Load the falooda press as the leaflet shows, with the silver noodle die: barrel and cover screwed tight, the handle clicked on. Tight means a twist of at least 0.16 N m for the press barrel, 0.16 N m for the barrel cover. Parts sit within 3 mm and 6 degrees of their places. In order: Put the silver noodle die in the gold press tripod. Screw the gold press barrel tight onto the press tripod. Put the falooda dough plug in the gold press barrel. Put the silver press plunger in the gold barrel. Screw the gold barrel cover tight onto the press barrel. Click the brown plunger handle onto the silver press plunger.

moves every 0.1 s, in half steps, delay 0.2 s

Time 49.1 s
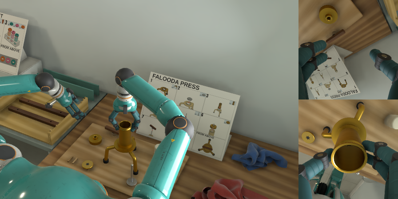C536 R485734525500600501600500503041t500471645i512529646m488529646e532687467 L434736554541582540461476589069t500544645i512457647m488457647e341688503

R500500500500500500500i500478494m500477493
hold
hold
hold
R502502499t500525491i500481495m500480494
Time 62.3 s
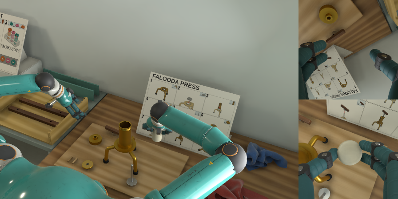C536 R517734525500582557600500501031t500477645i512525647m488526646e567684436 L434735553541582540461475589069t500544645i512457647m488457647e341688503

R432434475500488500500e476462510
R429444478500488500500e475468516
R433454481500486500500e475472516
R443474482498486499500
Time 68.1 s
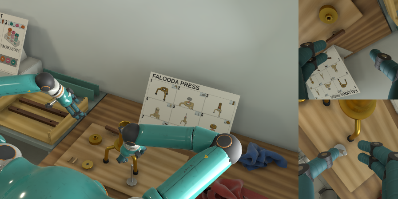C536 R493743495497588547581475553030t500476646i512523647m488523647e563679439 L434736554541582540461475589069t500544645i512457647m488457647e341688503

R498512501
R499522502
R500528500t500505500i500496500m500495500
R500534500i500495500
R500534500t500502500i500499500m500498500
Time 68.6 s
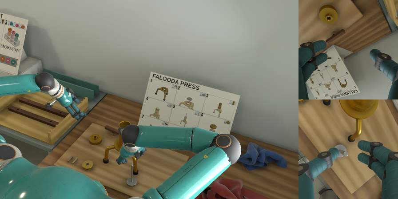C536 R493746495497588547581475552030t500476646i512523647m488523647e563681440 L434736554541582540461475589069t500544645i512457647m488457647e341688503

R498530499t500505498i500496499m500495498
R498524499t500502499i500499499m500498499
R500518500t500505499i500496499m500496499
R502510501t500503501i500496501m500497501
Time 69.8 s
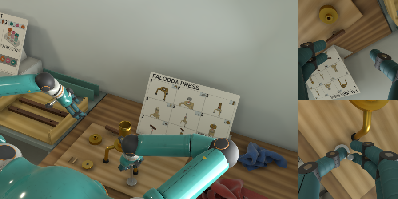C536 R493756495497588547581475552004t500490646i512511647m488512647e563687443 L434736554541582540461475589069t500544645i512457647m488457647e341688503

Rt500504498i500498498m500492497
Rt500509496i500497497m500491497
Rt500509496i500496498
hold
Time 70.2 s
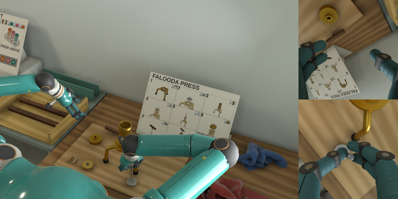C536 R493756495497588547581475552001t500491645i512506646m488511647e563687443 L434736554541582540461475589069t500544645i512457647m488457647e341688503

Rt500505498i500500501m500494498
R500498500t500502499i500502501m500495498
R501490498
R501482496
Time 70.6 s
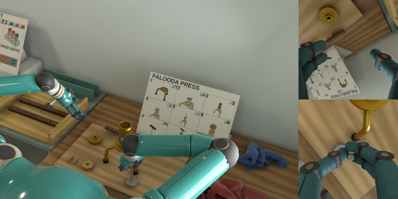C536 R493756495497588547581475552000t500492645i512504645m488511647e563687443 L434736554541582540461475589069t500544645i512457647m488457647e341688503

R501466496e499472487
R503450497e501462482
R505432497t500505498e501458475
R505420497t500506498i500499500m500494498e502456471
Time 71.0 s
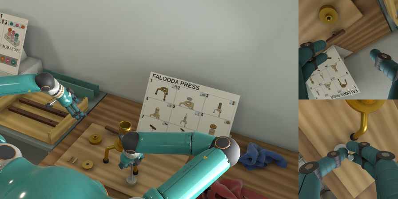C536 R493750494497588547581475552000t500491645i512505645m488511647e563685442 L434735554541582541461475589069t500544645i512457647m488457647e341688503

R505404505e496450470 L500498500500500500500
R503402511t500507497i500498499m500493497e492456477
R500402523i500498499m500492497e485456485
R497408534t500507497i500498499m500491497e484466498
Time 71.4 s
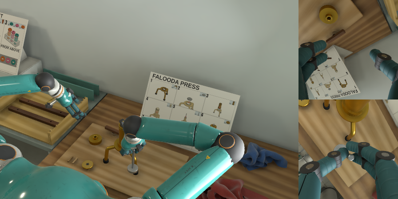C536 R494732494497588547581475552000t500492645i512505645m488511647e563675436 L434735553541582540461476589069t500544645i512457647m488457647e341688503

R493410546i500498499e473472513
R491414556t500507497e465470521
R486426563
R486438565
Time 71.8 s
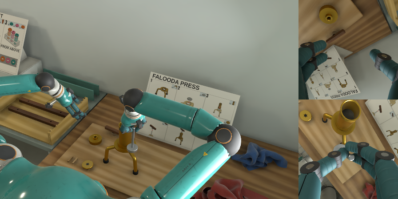C536 R493712503497588546581475553000t500492645i512503645m488511647e559667435 L434735554541582540461476589069t500544645i512457647m488457647e341688503

R488454557 L500500500
R489470547
R493486533
R496496522
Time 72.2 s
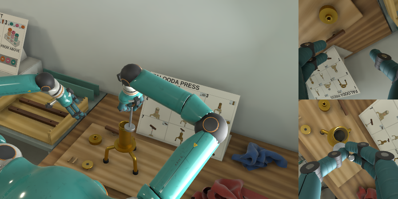C536 R490700515497589546581476553000t500492645i512503644m488511647e551663442 L434736554541582540461476589069t500544645i512457647m488457647e341688503

R497506512
R499510504
R500508500
hold
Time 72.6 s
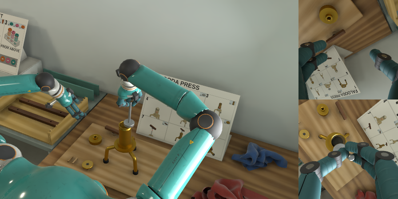C536 R489699520497589546581475553000t500492645i512503644m488511647e547663446 L434736553541582540461476589069t500544645i512457647m488457647e341688503

hold
hold
R496500505
R493504510
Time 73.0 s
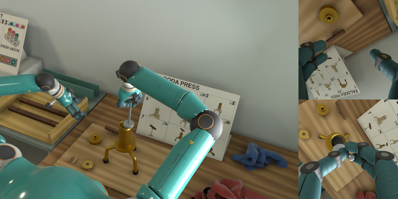C536 R489700520497588547581475553000t500492645i512503644m488511647e548664446 L434736553541582540461476589069t500544645i512457647m488457647e341688503

R489506516
R486508521
R486510521
R489512516
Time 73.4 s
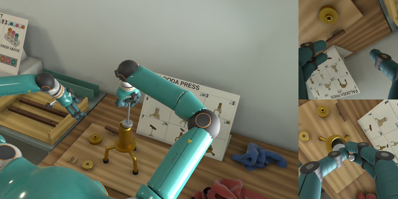C536 R488701522497588546581475553000t500492645i512503644m488511647e546664448 L434736553541582540461476589069t500544645i512457647m488457647e341688503

R493512509
R497514503502500501500
R498518499
R500522500m500490496
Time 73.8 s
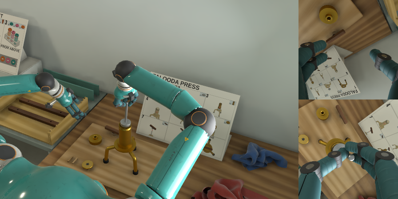C536 R486704526497588547581475552000t500492645i512503644m488511647e544665451 L434736554541582540461476589069t500544645i512457647m488457647e341688503

R500524500
R501524498
R501520498
R500516500e500500500
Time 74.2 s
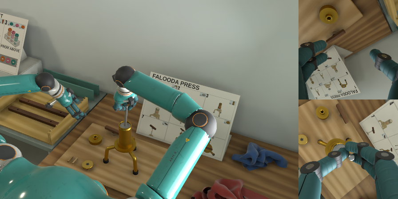C536 R486709526497588547581475552000t500492645i512503644m488511647e545667451 L434736554541582540461476589069t500544645i512457647m488457647e341688503

R500512500
R500506500
R500504500
hold
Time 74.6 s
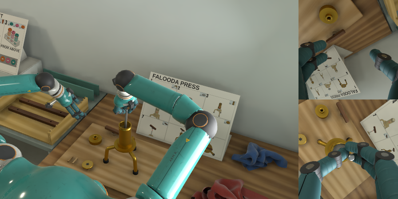C536 R486713526497588547581475552000t500492645i512503644m488511647e545668451 L434736553541582540461476589069t500544645i512457647m488457647e341688503

hold
Rt500505498m500492497 L500502500499504502500
R500500500500502500500t500502499i500499500m500497499 L502506501499508504500
Rt500499500i500501500m500501500 L506512502500516508500
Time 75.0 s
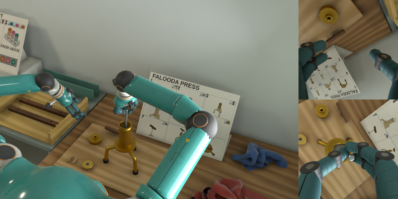C536 R486713526497588547581475552000t500492645i512503644m488511647e545669451 L434736553541582540462476589069t500544645i512457647m488457647e341688503

Rt500498500i500503500m500502500 L510518501501524511500
Rt500497500i500504500m500503500 L514526502500534515500
Rt500496500i500505501m500504500 L518532503499542518500
Rt500490500i500511502m500508500 L522536504500548523500
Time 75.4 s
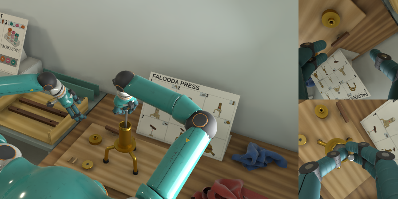C536 R486713526497588547582475552001t500490645i512505644m488513647e545668451 L436739554541585534477473594069t500544645i512457647m488457647e342689505

Ri500511501m500505499 L524540503501554525500
R500492500i500509501 L524542503501556527500
R501482498499502502500 L524542503499556527500
R501470498499506502500i500503501 L526542503499558525500
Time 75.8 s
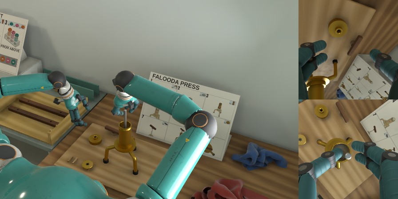C536 R486713526497588547582475552019t500481645i512515646m488519647e545668451 L440747554536592519518473595069t500544645i512457647m488457647e350693512

R505462497501510504500 L526542503499558525500
R510460493502514507500 L524542503501556527500e567512529
R522466488502518507500t500496500i500505500m500504500 L525542501501556525500e568510525
R535478479500520506500t500487500i500513500m500512500 L525538501502552523500
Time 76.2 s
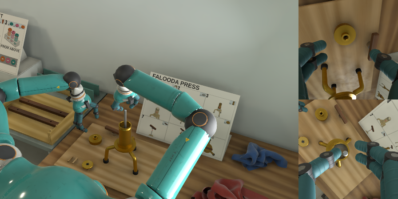C536 R486706525497588548585477547022t500480645i512518647m488519646e545666450 L446757554522597505561482577069t500544645i512457647m488457647e363698519

R546492469502520509500t500480500i500520500m500520500 L521536500500544521500
R558514462502522509500t500480500i500520500m500520500 L518528501500536516500
R568534457502522509500t500487500 L515520500501528513500
R574546452502522509500e562518436 L508514500502518509500
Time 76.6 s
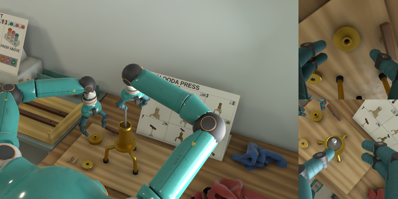C536 R495702520499587549593482533051t500465646i512533647m488533647e550664444 L450765554506600500587495550069t500544645i512457647m488457647e377701524

R574548450502522509500 L504508499501512504500
R574550450502522509500
R576552451501522511500
R576552451502522509500
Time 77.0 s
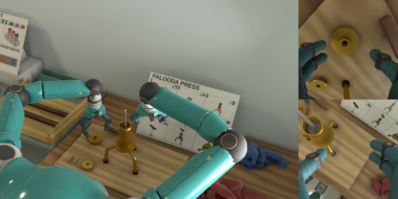C536 R511712509502586551598488516069t500456646i512543647m488543647e563668431 L452768554500600500593500538069t500544645i512457647m488457647e383702525

R574550452502522509500
R569546455502520509500
R561542461502518507500
R549534468500516506500
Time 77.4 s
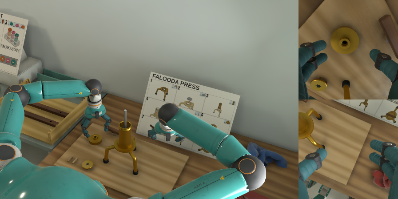C536 R527723499504585552600495500070t500456646i512543647m488543647e573676414 L452768554500600500593500538069t500544645i512457647m488457647e383702525

R538524475501512504500
R525516484501508502500
R515510492499504502500
hold
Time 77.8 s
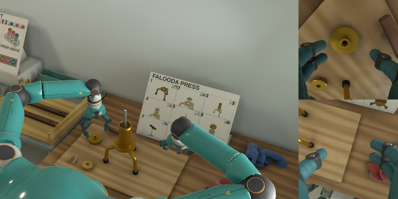C536 R538730492506585553599499489070t500456646i512543647m488543647e577680401 L452768554501600500593500538069t500544645i512457647m488457647e383702525

hold
R500500500
hold
L500502500
L500506500
L496512501
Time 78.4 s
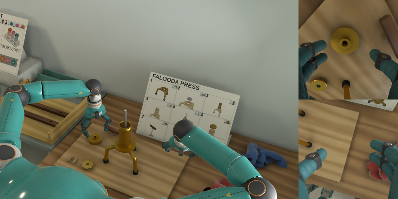C536 R539731491506585552599500488070t500456646i512543647m488543647e577681399 L452768554500600500593500538069t500544645i512457647m488457647e383702525

L494520500
L492528500t500499500
L492534498t500495500i500504500m500504500
L494534498499500502500t500498500i500502500m500502500
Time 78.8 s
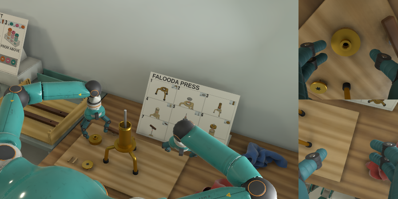C536 R539731491506585552599500488070t500456646i512543647m488543647e577681399 L451770554500600500593500538069t500544645i512457647m488457647e382704525

L498530499t500493500i500505500m500505500
L500526500t500497500i500503500m500503500
L499518502t500495500i500506500m500506500
L499510502t500495500i500505500m500505500
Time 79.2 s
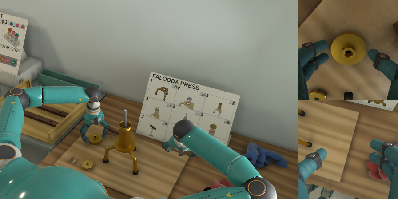C536 R539731491506585552599500488070t500456646i512543647m488543647e577681399 L450777554500600499593501538063t500540645i512460647m488460647e382707525

Lt500500501m500505500
Lt500501500i500505500m500505500
Li500505500m500505500
Lm500505500
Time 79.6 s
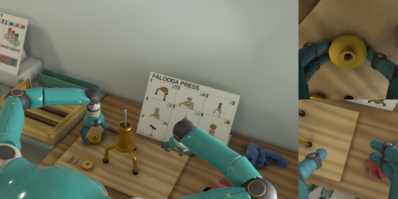C536 R539731491506585552599500488070t500456646i512543647m488543647e577681399 L449779554499600499593501538057t500537646i512462647m488463647e382708525

Li500505500m500505500
Li500501500
Lm500505500
Lt500493499i500506499m500506499
Lt500480496i500515497m500515497
Lt500470491i500524495m500524495
Lt500470490i500524494m500524494
L500506500t500469489i500527493m500526493
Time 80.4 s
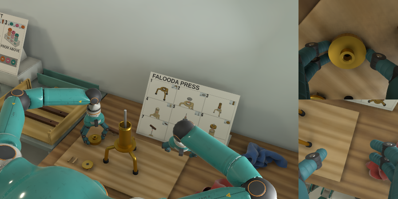C536 R539731491506585552599500488070t500456646i512543647m488543647e577681399 L450779554499600499593501538052t500534645i512465646m488466646e382708525

Lt500471490i500526494m500525494
hold
L500498500501496498500t500472491i500525494m500524495
L500488500501492498500
L502470501501484498500i500524495m500523495
L500450500501478498500t500474492i500523495m500522495
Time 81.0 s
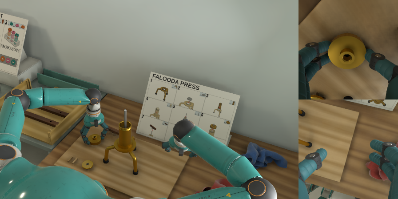C536 R539731491506585552599500488070t500456646i512543647m488543647e577681399 L449779554499600500592501540050t500533645i512466646m488466646e382708525

L501432498500470500500
L501420498500462500500
L504408499500456500500
L507400498500454500500
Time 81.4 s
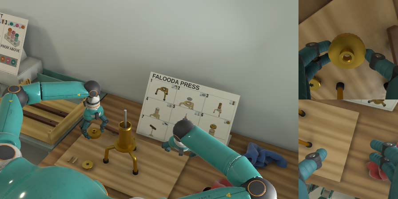C536 R539731491506585552599500488070t500456646i512543647m488543647e577681399 L450767554500600500582500557050t500533645i512466646m488466646e381703525

L514400496500452500500e516450496
Re498492499 L521402493498450499500e524448494
L529404492498450501500
L539406488500452500500
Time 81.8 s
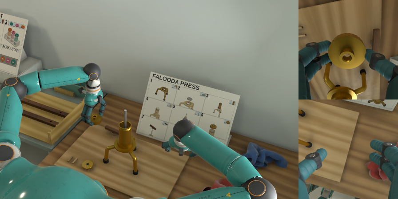C536 R539731491506585552599500488070t500456646i512543647m488543647e577681399 L452746553500600500557499582050t500533645i512466646m488466646e382693524

L545418480500452500500
L551420475500452500500
L557426466499452502500
L561432461499450502500
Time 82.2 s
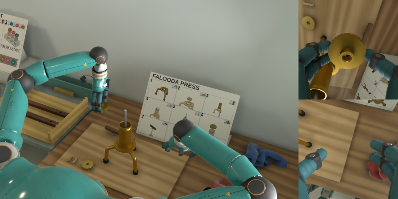C536 R539731491506585552599500488070t500456646i512543647m488543647e577680399 L461726550500600500523499597050t500533645i512466646m488466646e391683523

L565438454498450499500
L566442452501452498500
L564450451500452500500
L559460452500452500500e556462470
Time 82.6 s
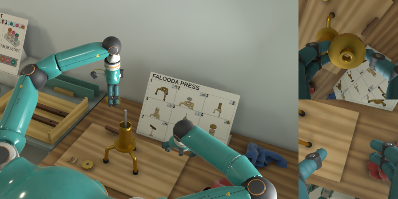C536 R539731491506585552599500488070t500456646i512543647m488543647e577680399 L474711541500600500486500599050t500533645i512466646m488466646e404675519

L551474458500456500500t500475493i500522495m500521495e544462469
L540484468500462500500e536474475
L529494477499468498500e521486485
L521506485499476498500e516496494
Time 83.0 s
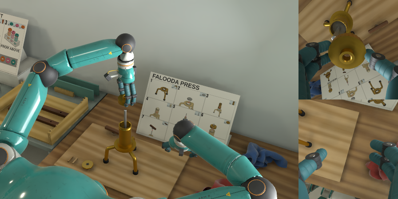C536 R539731491506585552599500488070t500456646i512543647m488543647e577680399 L486704531500600501453499588050t500533645i512466646m488466646e416667513

L510512494500484500500
L503508497500490500500
L500508500
L500504500
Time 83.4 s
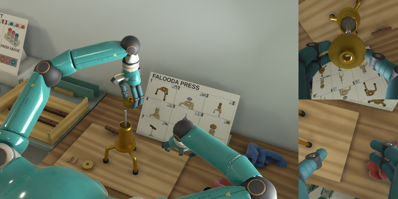C536 R539731491506585552599500488070t500456646i512543647m488543647e577680399 L490705529500600501439500579050t500533645i512466646m488466646e420665511

hold
hold
L493500496
L488502492
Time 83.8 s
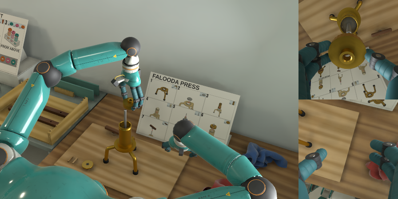C536 R539731491506585552599500488070t500456646i512543647m488543647e577680399 L490706529500600500438500579050t500533645i512466646m488466646e420666511

L482502489
L479504486
L483510487
L488514492
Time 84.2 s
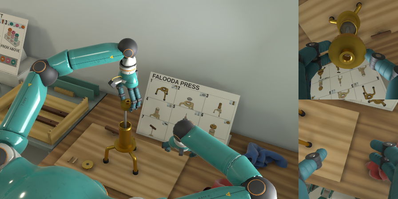C536 R539731491506585552599500488070t500456646i512543647m488543647e577680399 L487706527501600500438500579050t500533645i512466646m488466646e416666512

L495516496
L498520499
L500522500
L500520500
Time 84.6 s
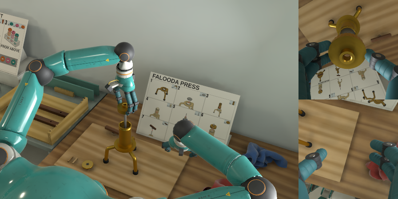C536 R539731491506585552599500488070t500456646i512543647m488543647e577680399 L485710525501600500438500579050t500533645i512466646m488466646e412666513

L500514500
L500508500
hold
hold
